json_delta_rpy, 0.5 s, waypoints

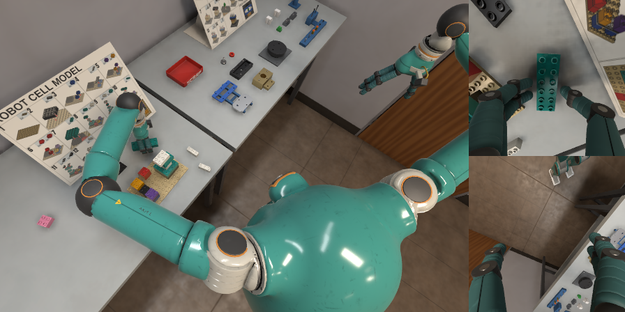R 334 -383 344, 1 0 -100, 40 92 0, 126, tips 0 -75 146, 12 74 147, -12 74 147. L 534 375 24, 0 -1 -100, 100 -4 0, 43, tips 0 30 146, 12 -30 147, -12 -30 147. Base. Camera 26 295 875, 38 -24 -89, -32 -94 12

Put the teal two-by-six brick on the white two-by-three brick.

{"right": {"position": {"x": 0.0, "y": -0.5, "z": -0.1}}, "left": {"position": {"x": 0.0, "y": -0.4, "z": -3.9}, "rotation": {"roll": 0.0, "pitch": -0.1, "yaw": 0.5}, "grip": 0.11, "thumb": {"thumb_x": 0.0, "thumb_y": -12.1, "thumb_z": 0.0}, "index": {"index_x": 0.0, "index_y": 9.9, "index_z": 0.0}, "middle": {"middle_x": 0.0, "middle_y": 9.9, "middle_z": 0.0}}, "base": {"forward": -0.3, "left": 0.4, "turn_left": 0.0}}
